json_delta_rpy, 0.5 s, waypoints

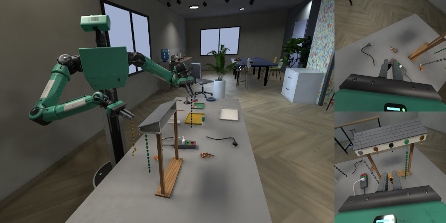R 633 32 1095, 68 61 -41, 67 -74 0, 14. L 527 479 1128, 67 4 -74, 6 -100 0, 14. Base. Camera 1486 -135 1433, -86 38 -35, 42 91 -5

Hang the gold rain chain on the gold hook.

{"right": {"position": {"x": 158.1, "y": -66.1, "z": 17.1}, "rotation": {"roll": 5.0, "pitch": -5.9, "yaw": 2.9}, "grip": 0.07}, "left": {"position": {"x": 0.2, "y": -0.1, "z": 0.0}, "grip": 0.07}}
